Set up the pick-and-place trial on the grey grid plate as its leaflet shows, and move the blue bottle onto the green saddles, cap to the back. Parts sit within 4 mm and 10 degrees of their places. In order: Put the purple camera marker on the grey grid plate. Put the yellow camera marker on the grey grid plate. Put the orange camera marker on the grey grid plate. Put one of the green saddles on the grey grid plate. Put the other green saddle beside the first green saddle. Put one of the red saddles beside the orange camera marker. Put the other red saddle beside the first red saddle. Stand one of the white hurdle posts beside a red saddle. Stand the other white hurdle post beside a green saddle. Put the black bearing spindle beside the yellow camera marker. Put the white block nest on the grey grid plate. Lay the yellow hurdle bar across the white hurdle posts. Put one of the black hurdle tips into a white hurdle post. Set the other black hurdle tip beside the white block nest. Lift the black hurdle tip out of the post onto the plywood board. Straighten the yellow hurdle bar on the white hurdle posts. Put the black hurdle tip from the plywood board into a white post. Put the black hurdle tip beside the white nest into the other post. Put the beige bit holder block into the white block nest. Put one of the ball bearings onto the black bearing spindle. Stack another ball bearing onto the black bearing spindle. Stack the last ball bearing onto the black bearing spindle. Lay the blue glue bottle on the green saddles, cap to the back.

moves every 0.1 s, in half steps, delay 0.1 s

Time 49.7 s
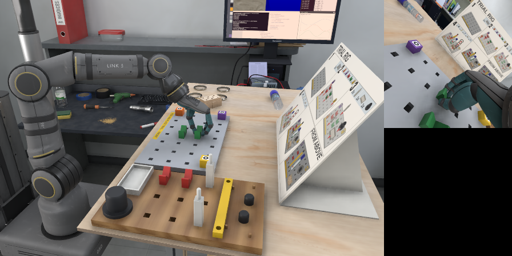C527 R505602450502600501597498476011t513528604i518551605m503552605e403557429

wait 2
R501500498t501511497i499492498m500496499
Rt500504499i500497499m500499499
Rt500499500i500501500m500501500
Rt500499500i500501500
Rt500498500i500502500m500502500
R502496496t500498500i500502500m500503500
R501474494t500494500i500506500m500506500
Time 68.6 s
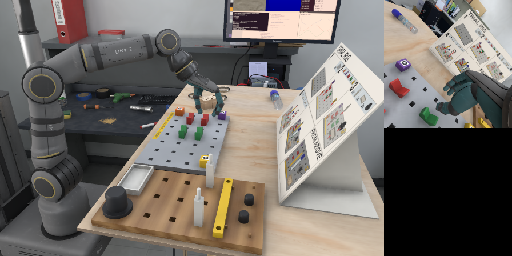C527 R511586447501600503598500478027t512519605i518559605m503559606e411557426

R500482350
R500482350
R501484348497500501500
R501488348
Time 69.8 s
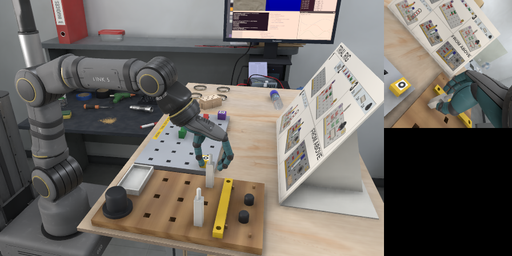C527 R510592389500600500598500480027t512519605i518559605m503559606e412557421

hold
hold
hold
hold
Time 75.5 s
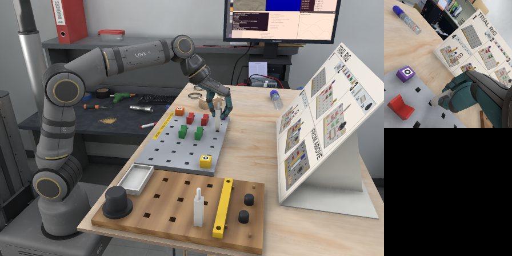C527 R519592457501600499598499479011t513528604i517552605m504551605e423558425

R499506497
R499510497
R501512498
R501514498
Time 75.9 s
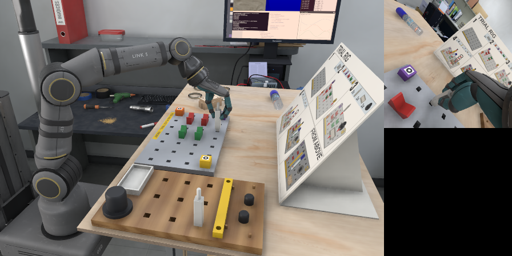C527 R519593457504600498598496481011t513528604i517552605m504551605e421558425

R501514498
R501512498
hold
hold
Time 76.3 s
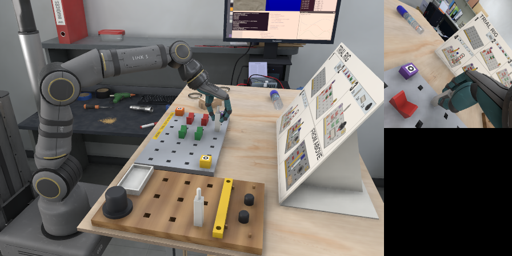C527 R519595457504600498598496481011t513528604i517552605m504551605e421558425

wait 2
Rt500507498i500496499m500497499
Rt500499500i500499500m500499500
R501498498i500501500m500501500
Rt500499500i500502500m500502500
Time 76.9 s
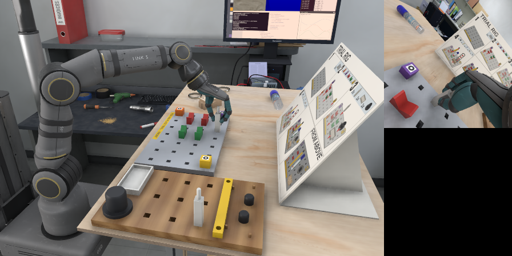C527 R519595457504600498598496481012t513527604i517552605m503551606e421558425

Rt500499500i500503500m500503500
R502494496t500498500i500503500m500503500
R501472494t500494500i500505500m500506500
R499446487
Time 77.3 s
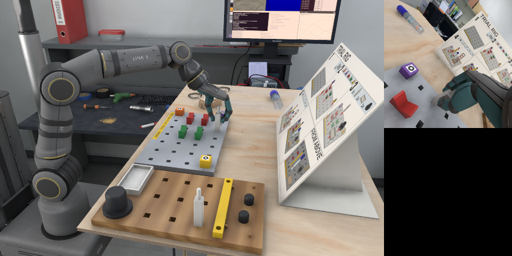C527 R519595457504600498598496481017t513525604i517555605m503554606e421558425

R494428454
R487424418
R483438384
R480456365501502503500
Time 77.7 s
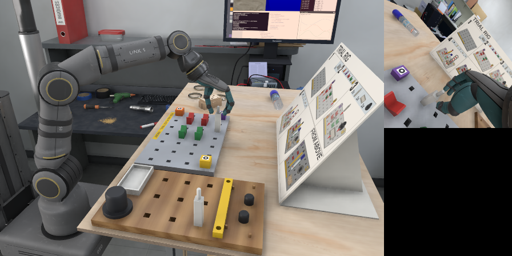C527 R518586452504600498598496481026t513520604i518559605m503559606e420557425

R478476353
R478486349
R477492346
R477494346501502503500
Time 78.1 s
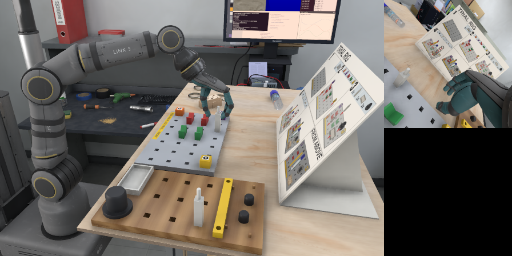C527 R515581431503600499598497481026t513520604i517559605m503559606e412557424

R477496346
R477496346
R477496346
R477498346499502502500
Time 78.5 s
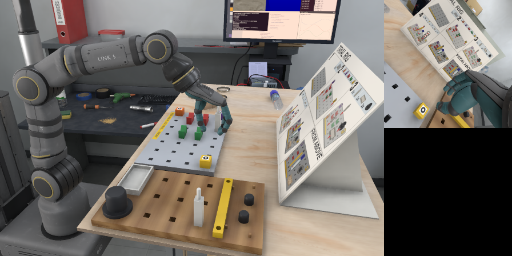C527 R511580407502600500598498480026t513520604i517559605m503559606e410556423

R477500346
R478502349501502503500
R478512349
R478524355
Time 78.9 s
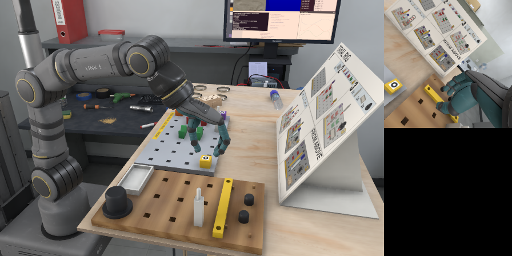C527 R507580383501600500598499479026t513520604i517559605m503559606e414557419

R483550379499502502500
R487570409
R493574447
R497564472
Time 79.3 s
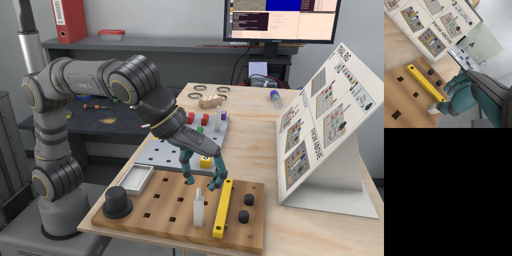C527 R504586363500600500598500479026t513520604i517559605m503559606e419558414

R498542490
hold
hold
hold
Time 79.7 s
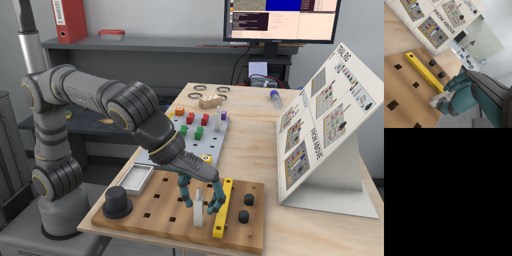C527 R503594360500600500598500478026t513520604i517559605m503559606e419558414

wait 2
R501500498
R501502498t500505500i500495500m500494500
R503502499
R502504501t500505500i500495500m500494500
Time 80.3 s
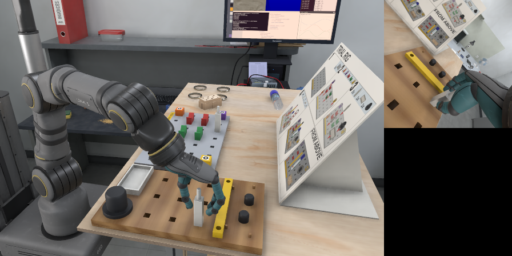C527 R503594360500600500598500478022t513522604i517557605m503557606e419558414

R502502501t500504500i500494500m500494499
Rt499504500i500495500m500494499
Rt499504500i500494500m500494500
Rt500502499i500498499m500499499
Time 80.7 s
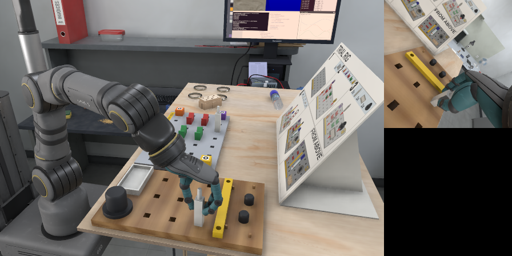C527 R503595360500600500598500478013t513525605i518551606m503550606e419558414

Rt501509497i500495498m500498498
R500488500t501515495i500493497m500497498
R500466500t501516495i500491497m500496498
R498442514m500495498
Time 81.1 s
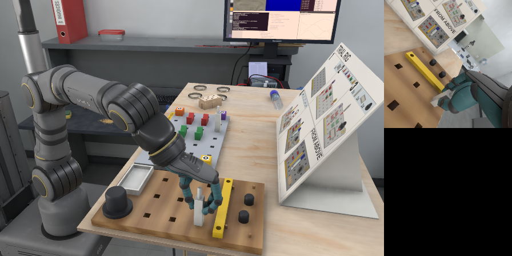C527 R503594360500600500598500478011t513526604i518551605m503551605e419558414

R494424539
R488426573
R479442604
R475466624
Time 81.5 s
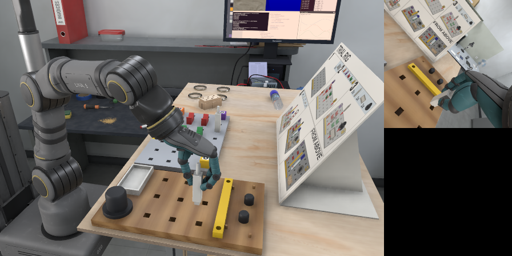C527 R502583367500600500598500478011t513527604i518550605m503551605e417557415

R474484637e430496561
R474496641e430500561
R474502641
R473506643
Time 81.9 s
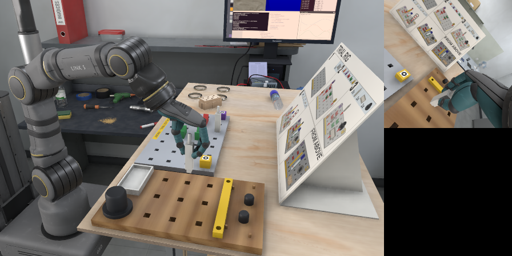C527 R498581388500600500598500478011t513527604i518550605m503551605e407556424

R474506641
R472506640
R474506641
R472508640502502501500
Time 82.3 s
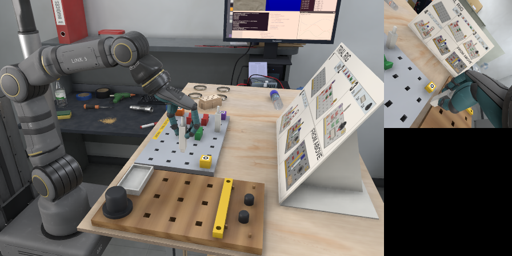C527 R494581411500600499598500478011t513527604i518550605m503551605e397558432

R474508641
R472508640t502514496i499491497m501494498
R474508641
R474508641
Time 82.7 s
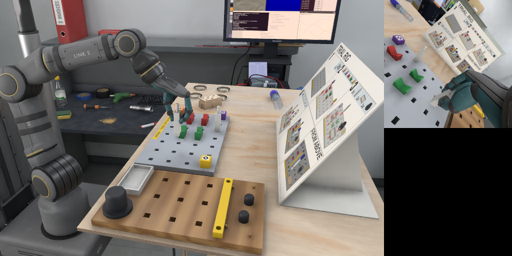C527 R490583433500600500597500477011t513527604i518550605m503550605e390561437

R475512639
R475518633
R477528619e493510525
R482536592
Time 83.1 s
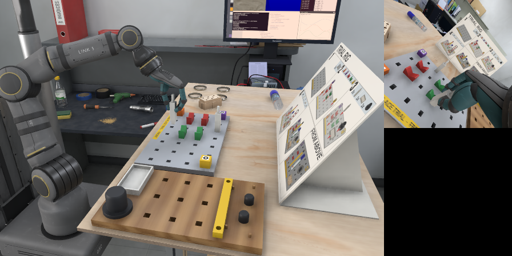C527 R486585455500600500597500477011t513527604i518550605m504550605e388562440

R490540559
R494536528
R499524508
hold
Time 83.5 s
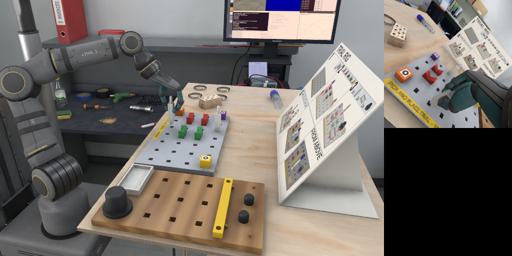C527 R484591465500600500597500477011t513527604i518550605m504550605e387564443

hold
Rt502515495
hold
hold
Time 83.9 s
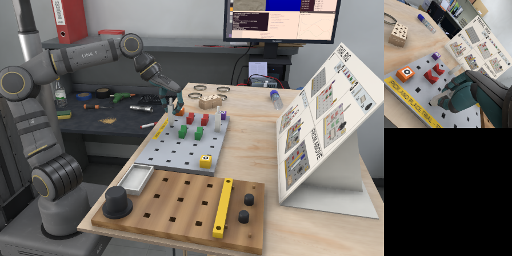C527 R484592465500600500597500477011t514527604i518550605m504550605e386564443

R501500498498498499500
R502502496499498497500
R502506496497498497500
R502510496499498497500
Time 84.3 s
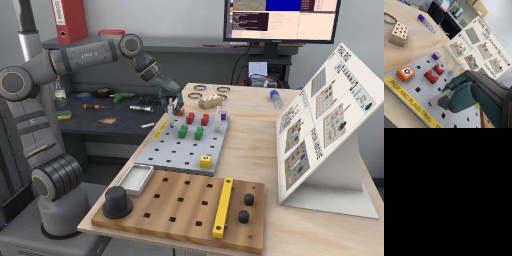C527 R484592465501600500598499478011t514527604i518550605m504550605e386564443

R501512498
R501514498
R502514496
R502514496
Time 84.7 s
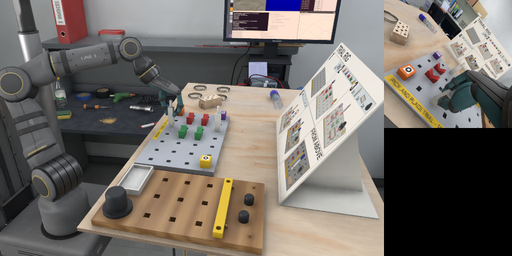C527 R484594465502600499598498479011t514527604i518550605m504550605e385565444

R502510496
hold
R501502498
hold
hold
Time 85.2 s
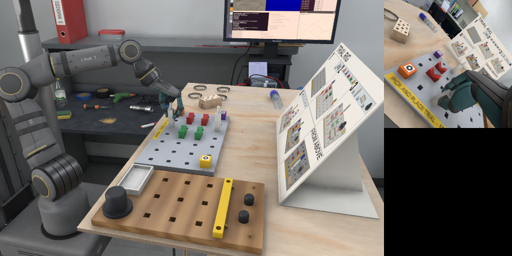C527 R484595465502600499598498479011t514527604i518550605m504550605e384565444

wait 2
Re505492478
Re512482457
Re520476439
Re524474434
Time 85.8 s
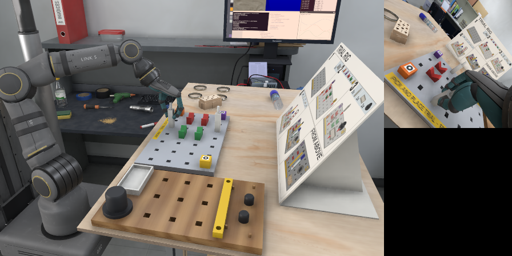C527 R484595465502600499598498479011t514527604i518550605m504550605e385564441

Re528478436
Re528480440
Re528484445
Re529486449
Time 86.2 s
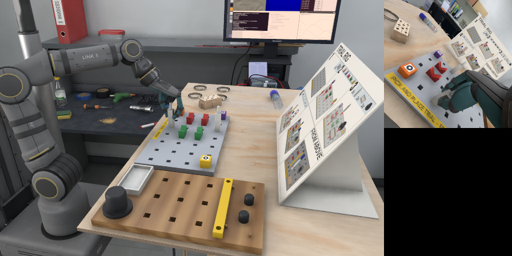C527 R484595465502600499598498479011t514527604i518550605m504550605e389560431

Re529490454
Re530492456
Re528494460
Re527494462
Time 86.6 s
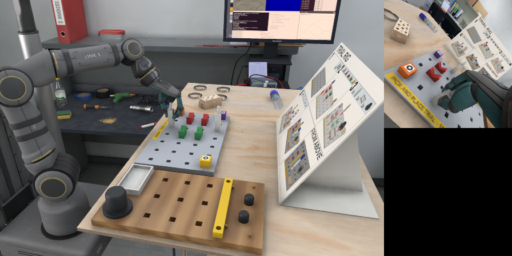C527 R484595465501600499598498479011t514527604i518550605m504550605e393558423

Re528496466
Rt501507498i499495499m500497499
R503498499t499500500i500499500m500499500e514500482
Rt500499500i500501500m500501500
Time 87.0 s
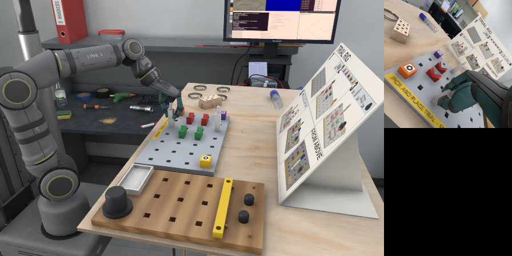C527 R484595465501600499598498479011t514526604i518551606m504550605e397557418

Rt500499500i500502500m500502500
Rt500499500i500503500m500503500
Rt500498500i500503500m500503500
R500488491t500492500i500508500m500509500
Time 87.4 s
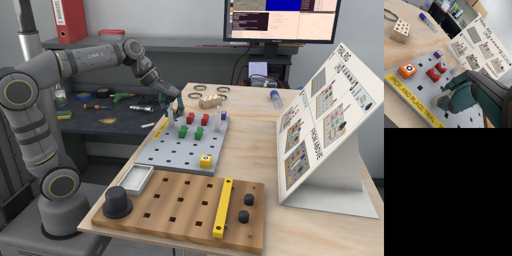C527 R484595465501600499598498479016t514524605i518553606m504553606e398557417

R496466479t499487500i500513500m500514500
R491456450t499484500i500516500m500517500
R482460411
R474472378
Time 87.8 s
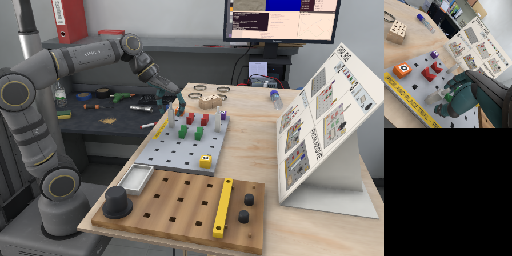C527 R483591461501600499598498479043t513511605i518567606m504568606e397558416

R470486358
R468494351e429536443
R469500349501502503500e432540445
R469504349e439542450
